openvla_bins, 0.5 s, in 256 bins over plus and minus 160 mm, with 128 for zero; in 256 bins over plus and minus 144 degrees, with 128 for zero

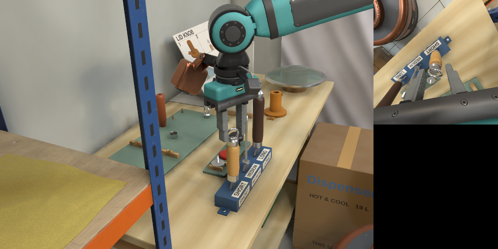R 99 17 786, 7 90 44, -82 30 -48, 38. Camera 545, -6 -90 -44

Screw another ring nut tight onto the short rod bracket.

128 128 128 126 106 117 89
